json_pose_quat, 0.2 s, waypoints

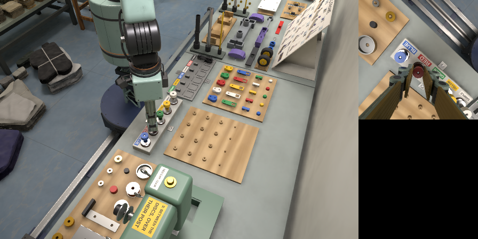R 473 -551 860, 0 0 -100, -55 83 0, 26. Base. Camera 817 -1062 1590, -27 59 -76, 91 42 0
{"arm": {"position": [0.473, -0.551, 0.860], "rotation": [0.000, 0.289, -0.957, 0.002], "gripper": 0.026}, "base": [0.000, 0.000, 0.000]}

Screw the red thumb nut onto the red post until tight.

{"arm": {"position": [0.473, -0.551, 0.861], "rotation": [0.001, 0.119, -0.993, 0.002], "gripper": 0.018}}
